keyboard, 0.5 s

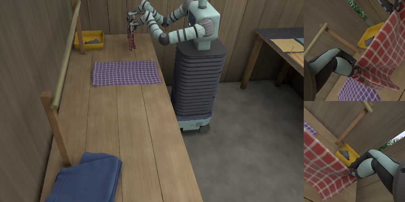R -171 866 2065, -26 97 -4, -96 -26 -7, 0, tips 10 31 104, 18 39 104, 3 41 106. L -141 869 1861, -24 97 -3, 96 24 -15, 0, tips 15 -35 103, 18 -48 105, 4 -43 105. Base. Camera 1893, 2 66 75, 100 -4 0

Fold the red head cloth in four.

L> thumb 0 -1 0
